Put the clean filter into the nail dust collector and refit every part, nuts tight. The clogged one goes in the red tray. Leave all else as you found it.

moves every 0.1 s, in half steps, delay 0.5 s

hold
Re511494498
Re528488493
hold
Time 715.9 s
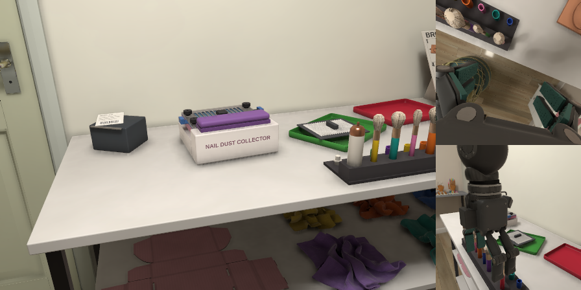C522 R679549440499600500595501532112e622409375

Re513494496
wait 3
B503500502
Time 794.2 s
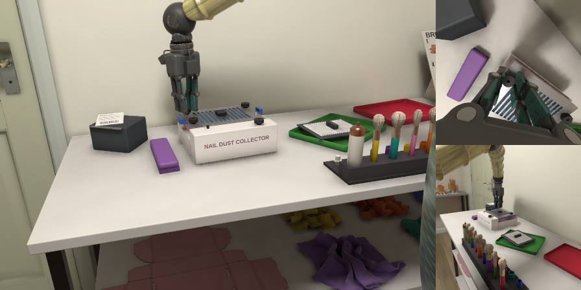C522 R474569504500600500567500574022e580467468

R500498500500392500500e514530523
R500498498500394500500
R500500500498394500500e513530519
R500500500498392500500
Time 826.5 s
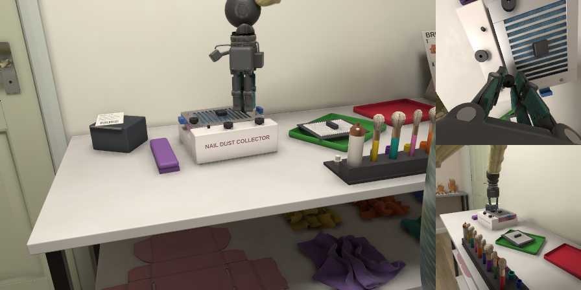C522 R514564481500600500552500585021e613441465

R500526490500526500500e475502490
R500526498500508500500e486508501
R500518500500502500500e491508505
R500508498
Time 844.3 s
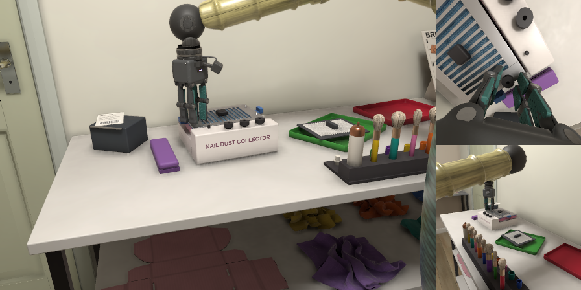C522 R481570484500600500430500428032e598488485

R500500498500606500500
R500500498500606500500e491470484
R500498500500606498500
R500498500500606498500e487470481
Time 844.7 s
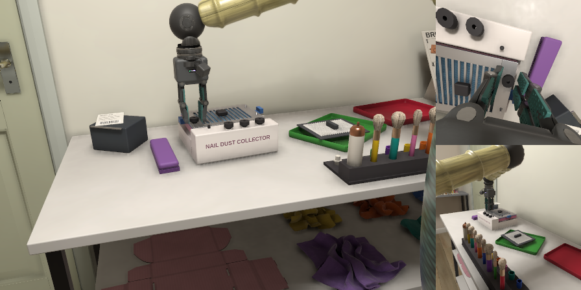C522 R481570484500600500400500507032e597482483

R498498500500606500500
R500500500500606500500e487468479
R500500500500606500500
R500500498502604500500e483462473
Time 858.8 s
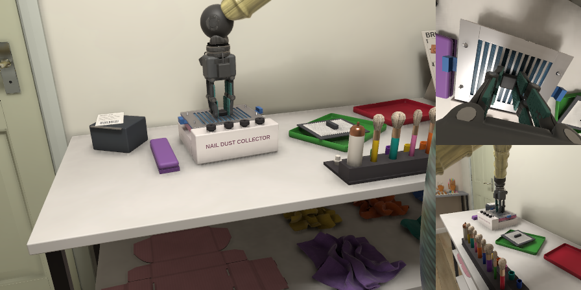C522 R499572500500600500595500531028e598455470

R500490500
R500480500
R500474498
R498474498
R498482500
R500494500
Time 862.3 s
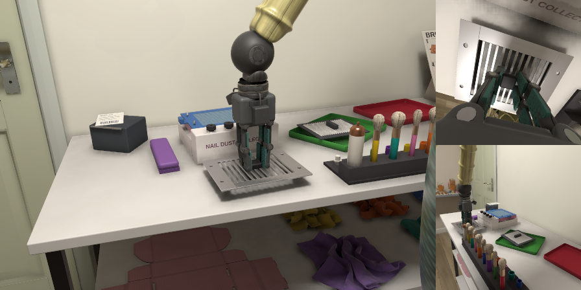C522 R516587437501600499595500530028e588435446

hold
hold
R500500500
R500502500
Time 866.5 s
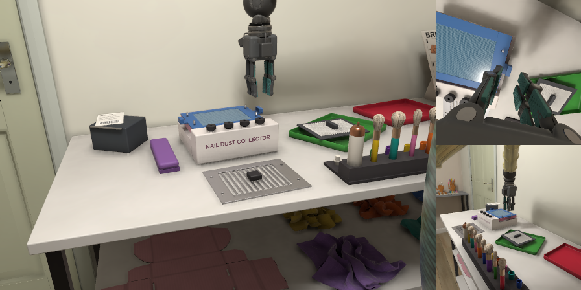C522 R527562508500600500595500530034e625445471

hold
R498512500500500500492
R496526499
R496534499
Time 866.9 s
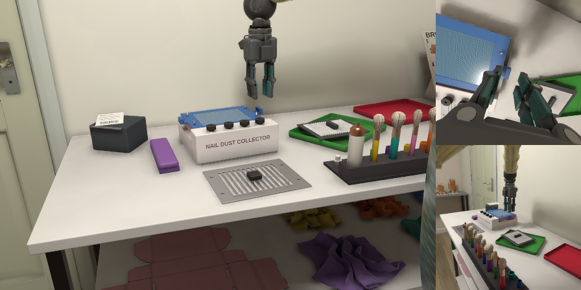C522 R527563509500600500595500530034e624446471

R498536500500498500500
R500530500e494516511
R500524500e496514509
hold
hold
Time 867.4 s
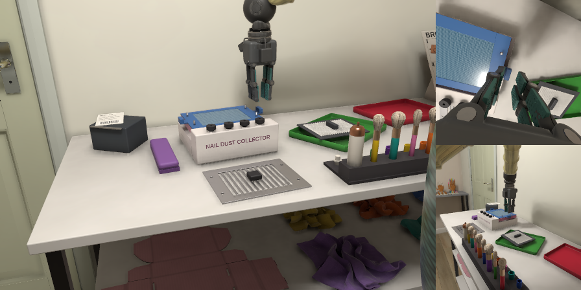C522 R527567509500600500595500530026e622447472

R498498498500500500474
hold
hold
hold
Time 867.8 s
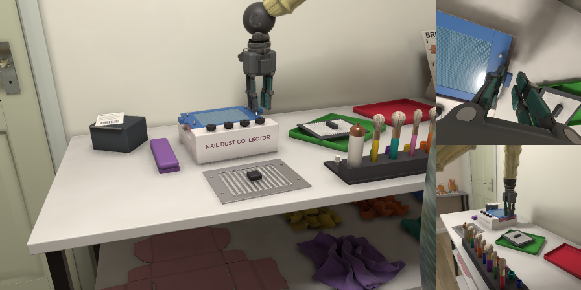C522 R527573509500600500595500531026e621450474

hold
hold
hold
hold
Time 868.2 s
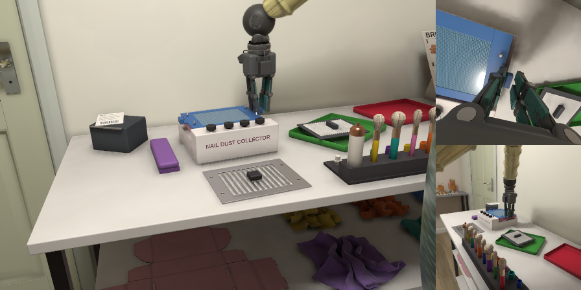C522 R527573509500600500595500531011e621450474

R500494500
R500486500
R500478500
R500476500
R500478500
R500484500
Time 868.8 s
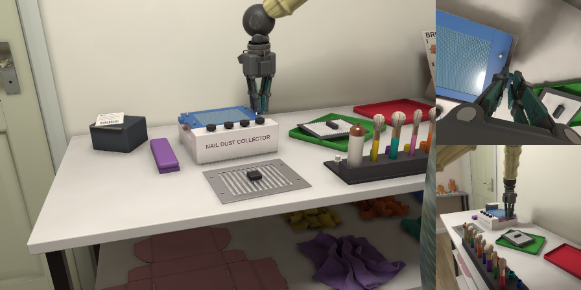C522 R527572509501600500595500531010e621450473

R498490500
hold
R500498498500500502500
hold
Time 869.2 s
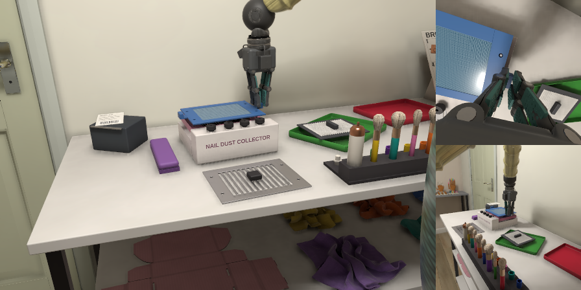C522 R527568509501600500595500531010e622448472

hold
hold
R498488500
R497476495e507492495
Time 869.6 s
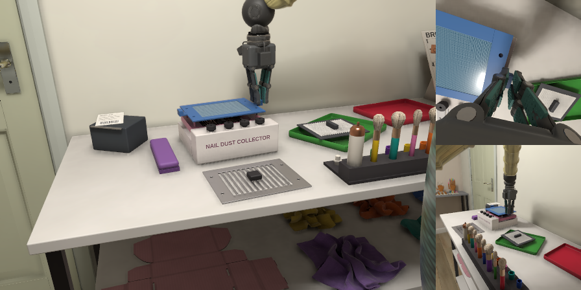C522 R527567509500600500595500531010e622447472

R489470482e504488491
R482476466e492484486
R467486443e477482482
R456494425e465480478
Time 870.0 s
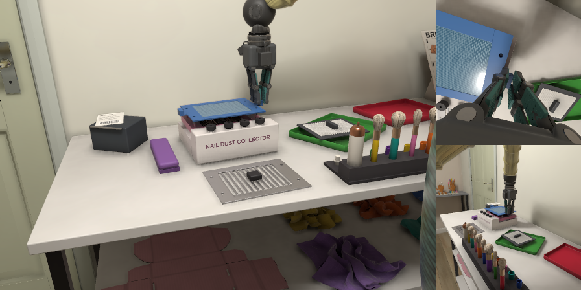C522 R527566509500600500595500531010e623447472

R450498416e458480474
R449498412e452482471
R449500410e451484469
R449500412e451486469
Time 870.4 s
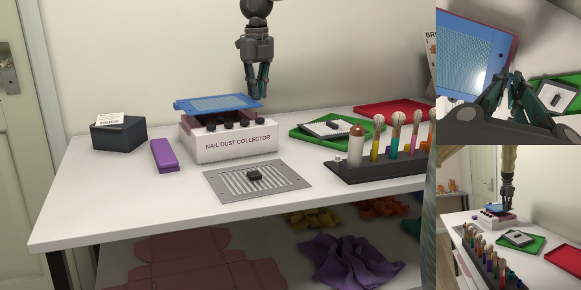C522 R522561501500600500595500530011e621443468

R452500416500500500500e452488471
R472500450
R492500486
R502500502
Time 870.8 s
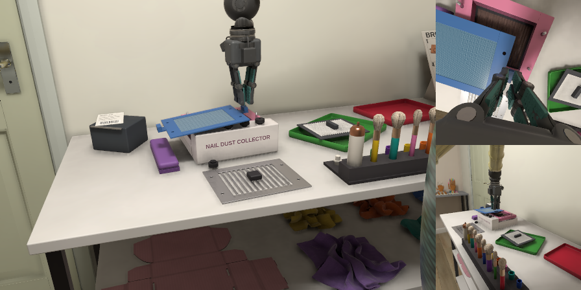C522 R510561480500600500595500530000e610439462

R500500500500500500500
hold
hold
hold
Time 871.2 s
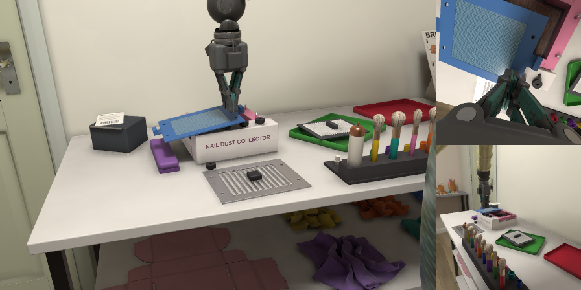C522 R505561471500600501595500530000e603437457

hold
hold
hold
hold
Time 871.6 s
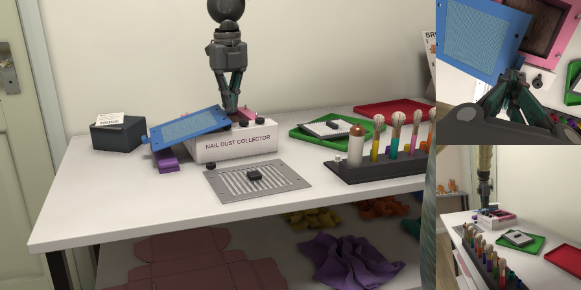C522 R504561471500600501595499530000e603437457

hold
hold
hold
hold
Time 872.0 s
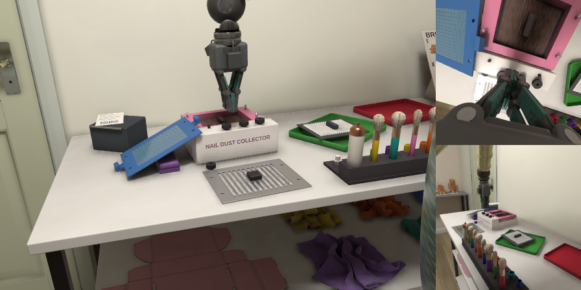C522 R505561471500600501595499531000e603437457

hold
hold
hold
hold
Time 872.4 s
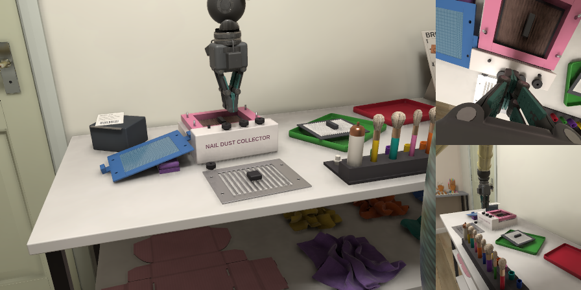C522 R505561471500600501595499530000e603437457

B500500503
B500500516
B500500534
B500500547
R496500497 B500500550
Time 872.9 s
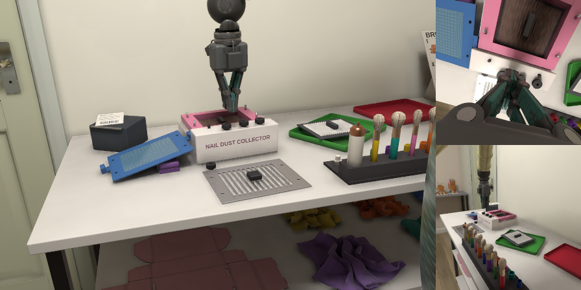C522 R505561471500600501595499530000e603437457

R498500498 B500500543
B500500528
hold
R504498503
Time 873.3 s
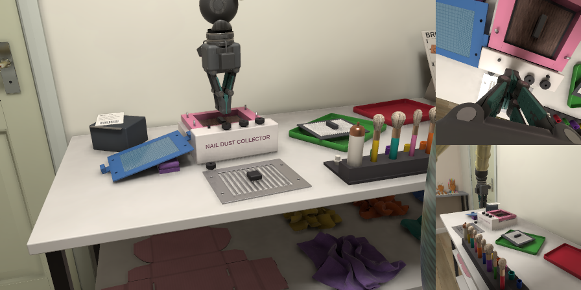C522 R495561464500600500593500537000e591437457

hold
hold
hold
R488500500501502496533
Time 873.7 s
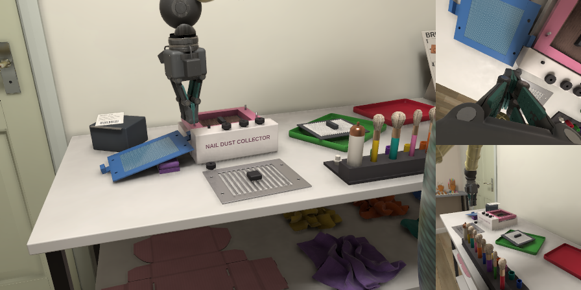C522 R479561451501600501588499547000e579437455

R473502501503504494500
R449506501503504494500
R429508500503504492500
R413508501503504492500e419544477
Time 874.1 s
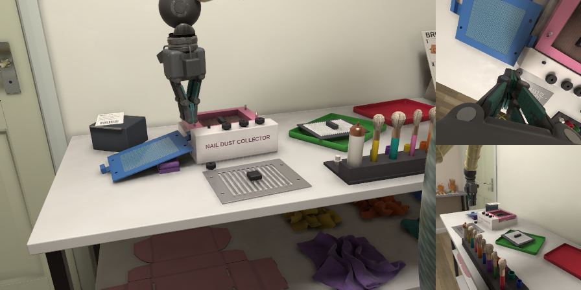C522 R480561451500600501588499547000e580437455

R402510501503504494500e417552477
R400510503503504494500e415558473
R402510503505504495500e415562466
R402510503505504495500e415568465
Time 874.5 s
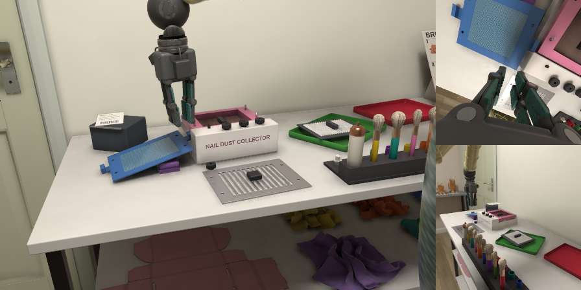C522 R472562452504600502589495545033e568441451

R400512501505504495500e415576463
R402514503505504495500
R410520504505504495500
R430532504505504495500
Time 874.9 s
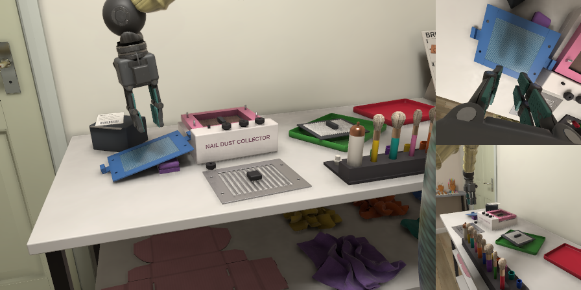C522 R451564452510599504590489541033e550454445

R455546504503504494500
R481556507503504496500
R497558506505504497500
R506546503
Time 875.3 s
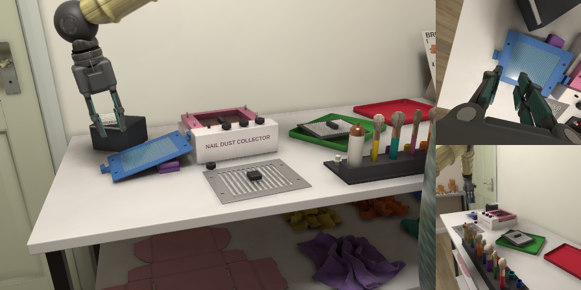C522 R430566453516599506591483538033e531473436

R506530503
R504514503
hold
hold
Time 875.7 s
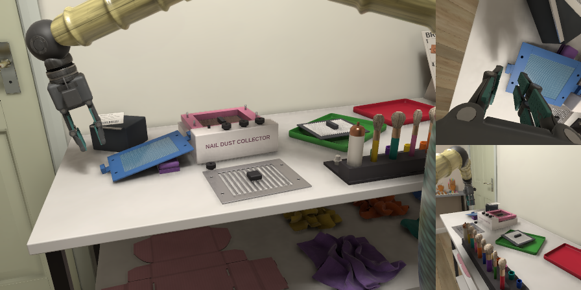C522 R421577454520598507591479535033e523487432

hold
hold
R504512503500500500490
R507524505
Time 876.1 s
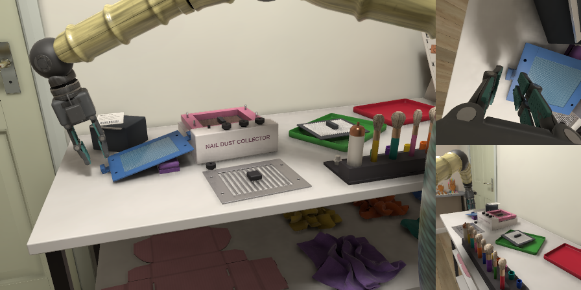C522 R422583454521597508591478534033e523488432

R507530505e504514513
R505528505
R506524503
R504518501
R502510500
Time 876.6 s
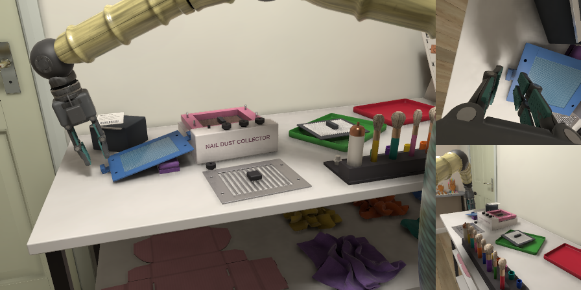C522 R422584455521597508591478534024e523489433

R502504500
hold
R500500498500500500477
hold
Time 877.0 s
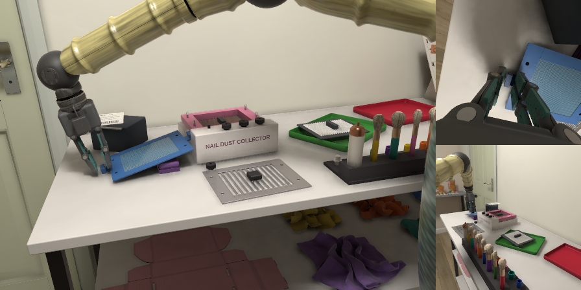C522 R424591456521597508591478534023e523492435

R500500500
hold
hold
hold
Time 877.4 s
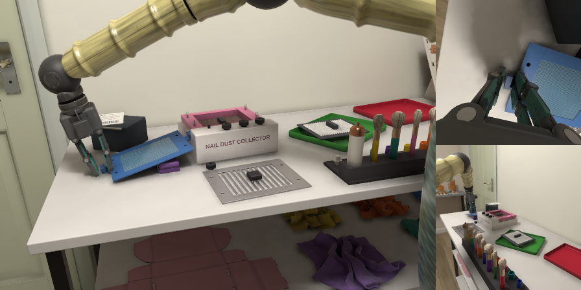C522 R424591456521597508591478534023e523492435

hold
hold
R498492498
R494486497
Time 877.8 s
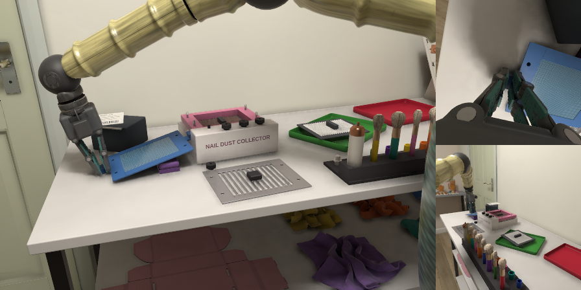C522 R424591456521597508591478534010e523492435

R492480497
R491480496500500500500
R491480496
R492484497
R496490497
hold
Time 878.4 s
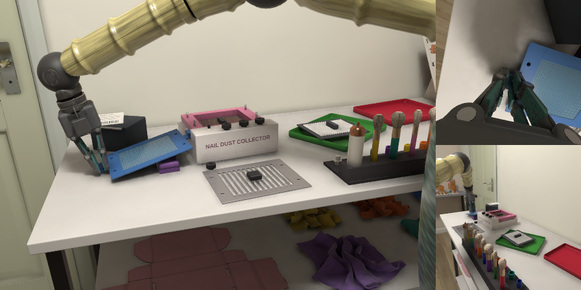C522 R423589455520598508591478534010e523491434

hold
hold
R500498500500500498500
hold
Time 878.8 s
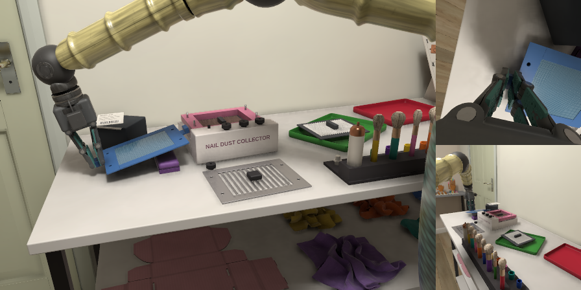C522 R421586455520598508592479534010e522491433

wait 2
R497488495499502506500
R491476492496502511500
R486462487496502513500
R485458481494502511500
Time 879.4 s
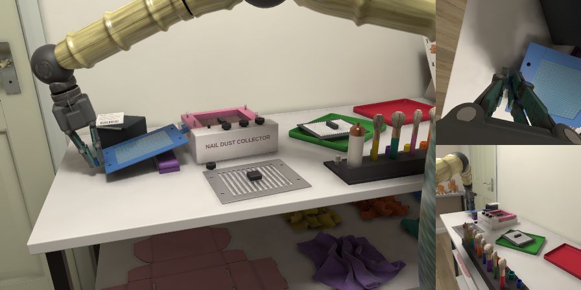C522 R421586455521598508591478534010e522491433

R489462470494502511500e523462508
R498470457496502513500e525454510
R511482439496502513500
R520492424496502511500
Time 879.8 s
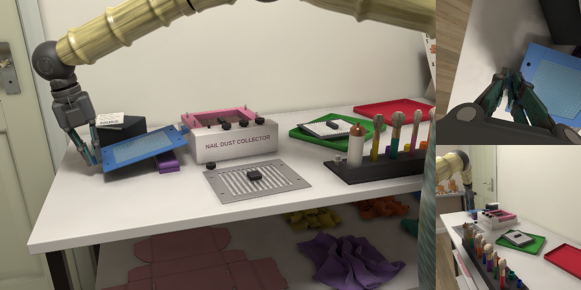C522 R419581453513599505593486533010e524486434

R523498417497500506500
R523498417
R523500417e504470478
R525506419e504474478
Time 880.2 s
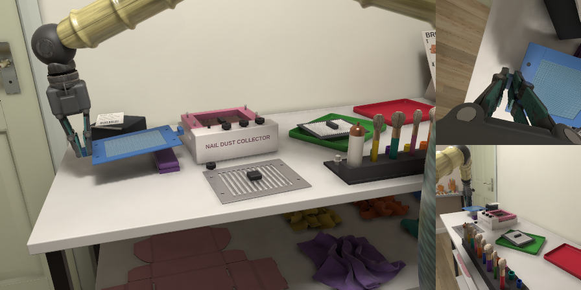C522 R418575445504600502594495532010e529476436

R522520435
R515536452
R507552473
R504558491e486536512
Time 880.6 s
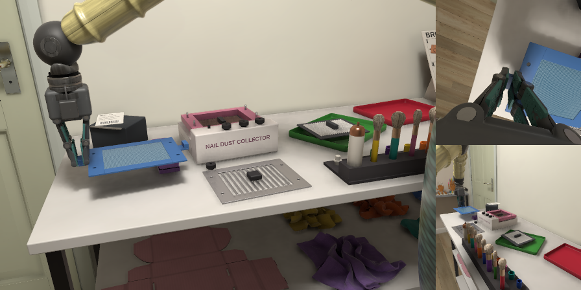C522 R423575427500600501595500532010e532465431

R502546498e493536525
R502530500e496528522
R500518498
R500514498
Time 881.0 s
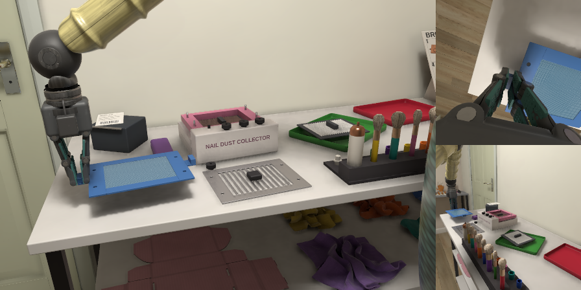C522 R427581414500600500595500532010e530465427

hold
R500502500
hold
hold
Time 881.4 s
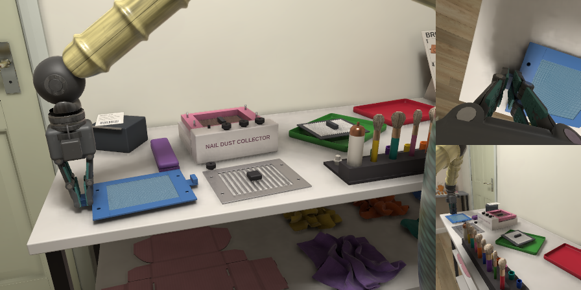C522 R427590414500600500595500532010e529471431

R500502500498500500510
hold
hold
hold
